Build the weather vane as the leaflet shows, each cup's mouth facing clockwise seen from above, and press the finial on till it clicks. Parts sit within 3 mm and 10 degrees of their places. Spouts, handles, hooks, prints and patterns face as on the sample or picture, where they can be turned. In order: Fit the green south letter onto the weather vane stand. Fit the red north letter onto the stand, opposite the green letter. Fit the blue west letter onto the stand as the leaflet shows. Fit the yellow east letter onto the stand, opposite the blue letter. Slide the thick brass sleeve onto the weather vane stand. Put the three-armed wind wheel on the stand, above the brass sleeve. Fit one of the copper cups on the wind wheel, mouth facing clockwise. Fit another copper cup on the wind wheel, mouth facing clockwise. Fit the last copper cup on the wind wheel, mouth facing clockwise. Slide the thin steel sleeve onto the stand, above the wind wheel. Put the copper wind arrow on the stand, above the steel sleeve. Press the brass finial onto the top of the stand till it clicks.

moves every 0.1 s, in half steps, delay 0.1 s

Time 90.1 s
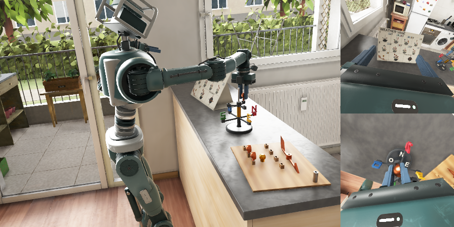C519 R585615608500600500575500434017e541560547 L480558734595528515515501401110e393600690

R500512500
hold
hold
hold
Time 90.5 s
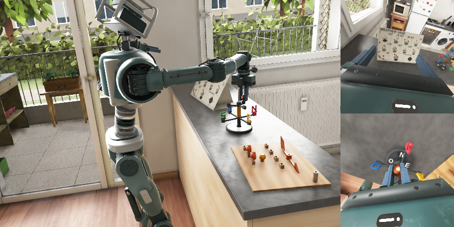C519 R585617608500600500575500434017e541561547 L480558734595528515515501401110e393600690

R500500500500500500514
hold
hold
hold
hold
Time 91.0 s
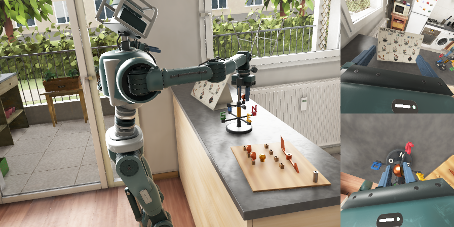C519 R585617608500600499575500434031e541561547 L480558734595528515515501401110e393600690

hold
hold
R500484500
R500466500
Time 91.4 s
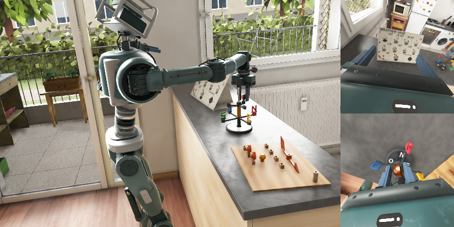C519 R585617608500600500575500434031e541561547 L480558734595528515515501401110e393600690

R504444496
R510430490500496500500
R523422472500492500500
R535424453500488500500
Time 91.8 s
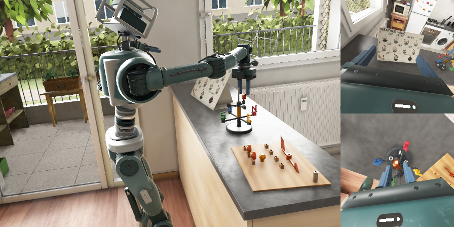C519 R586607607500600500576500435031e541556547 L480558734595528515515501401110e393600690

R530432432500486500500
R515442416500484500500
R498454405500484500500
R485466402500484500500
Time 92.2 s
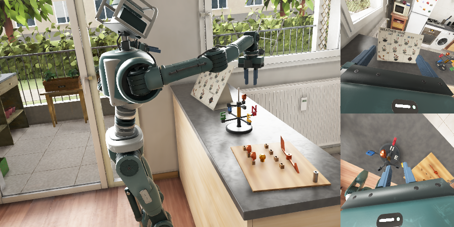C519 R592592594500600500582499443031e542549539 L480558734595528515515500401110e393600690

R476474399499484501500
R472478398500484503500
R468482399500484503500
R467484401500484500500e471494399
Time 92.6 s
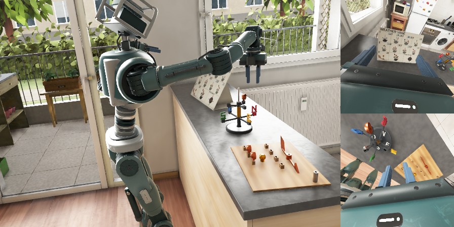C519 R587585573500600500588500453031e541547516 L480558734595528515515500401110e393600690

R465488402500486500500e462482405
R464492401499486501500e457488408
R464498401499484501500
R464504404500484503500
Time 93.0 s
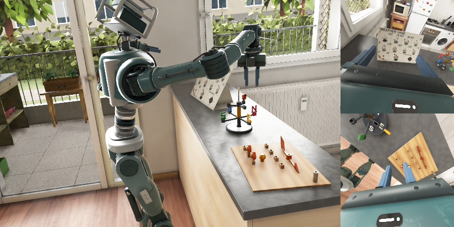C519 R580583552501600500593499463031e533545495 L480558734595528515515500401110e393600690

R467516406501484501500
R468528413500482500500
R473546423499480501500
R478562439499482501500
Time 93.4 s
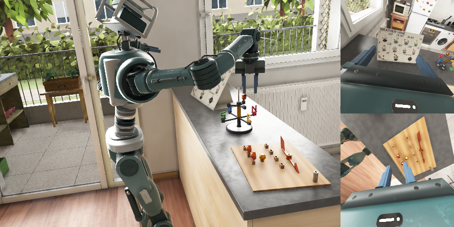C519 R573586532501600500597499476031e523549479 L480558734595528515515501401110e393600690

R486578457500484500500
R492586476500484500500
R498588490499486501500
R500588497499488501500
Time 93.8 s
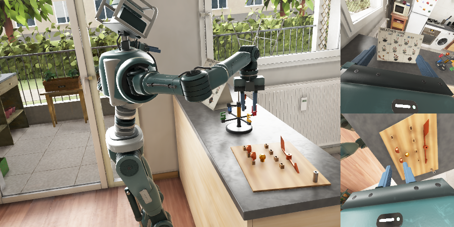C519 R569601522501600500599499488031e515556470 L480558734595528515515501401110e393600690

R500590500501488501500
R500588500501488499500
R500580500500490500500
R501568501500492500500
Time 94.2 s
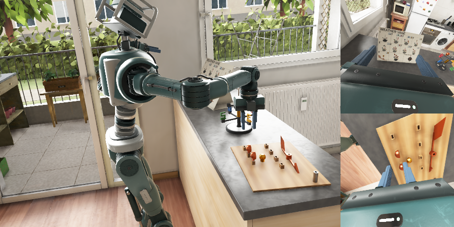C519 R569620521500600500600500498031e515562470 L480558734595528515515501401110e393600690

R501552501
R500534500
R500516500
hold
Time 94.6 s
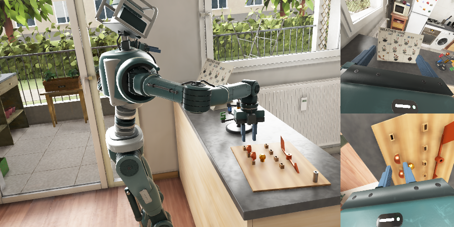C519 R569631521500600500600500501031e515565470 L480558734595528515515501401110e393600690

hold
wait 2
R500512503500498500500
R500526506500496500500
R500536506500494500500
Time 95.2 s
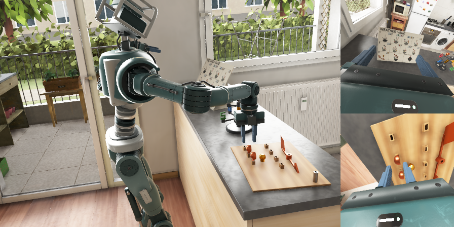C519 R569633521500600500600500502031e515565470 L480558734595528515515501401110e393600690

R502538504500494500500
R500536503
R499532501
R500528500
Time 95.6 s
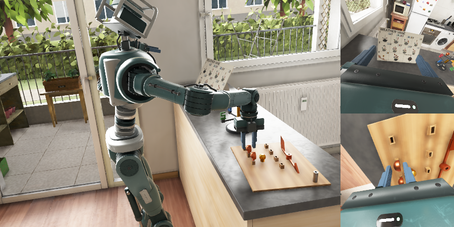C519 R569640522500600500600500505031e517568472 L480558734595528515515501401110e393600690

R500522500
R500514500
hold
R500500500
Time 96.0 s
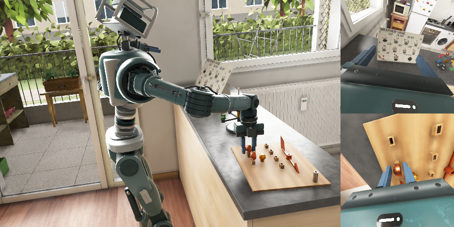C519 R569645523500600500600500505031e517569472 L480558734595528515515501401110e393600690

R500500500500500500469
hold
hold
hold
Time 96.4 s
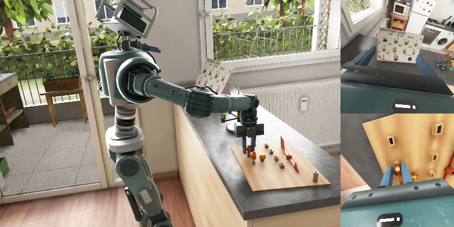C519 R569646523500600500600500505024e517570472 L480558734595528515515501401110e393600690

hold
hold
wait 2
R500484500
R500470503500504500500
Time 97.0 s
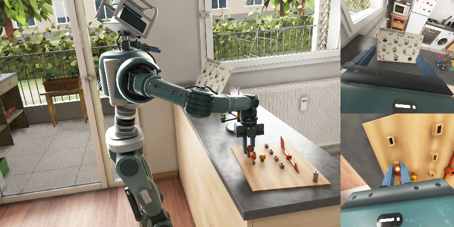C519 R569646522500600500600500505017e517570472 L480558734595528515515501401110e393600690

R500462511500516500500e504480501
R504462520500528500500e510482507
R505466527500534500500
R504474528500536500500
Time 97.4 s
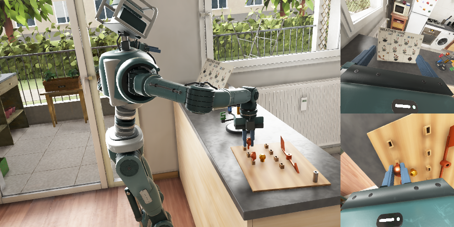C519 R569639525500600500600500494017e518566473 L480558734595528515515501401110e393600690

R504476528500536500500
R504478528500538500500
R504478528500538500500
R504480528500538500500
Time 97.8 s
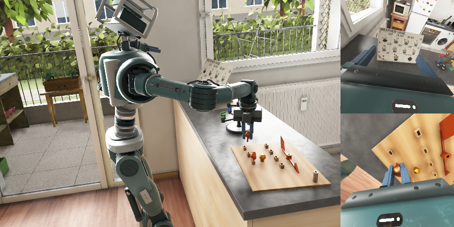C519 R570633531500600500593500464017e521566475 L480558734595528515515501401110e393600690

R504480528500538500500
R505482530500538500500
R505482532500536500500
R504482531499536499500
